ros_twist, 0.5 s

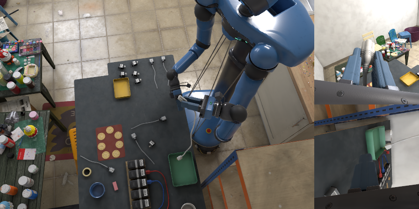R 376 48 133, 26 87 -42, 12 40 91, 0. L 513 207 697, 65 -76 -9, -72 -57 -39, 23. Base. Camera 877 561 1781, -22 -34 -91, -85 53 0

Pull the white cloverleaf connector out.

right_twist: {linear: {x: 0.000, y: 0.000, z: 0.000}, angular: {x: 0.00, y: 0.00, z: 0.00}}
right_gripper: {position: 0.001}
left_twist: {linear: {x: 0.029, y: -0.068, z: -0.075}, angular: {x: 0.00, y: 0.00, z: 0.00}}
left_gripper: {position: 0.000}
cmd_vel: {linear: {x: 0.000, y: 0.000}, angular: {z: 0.000}}
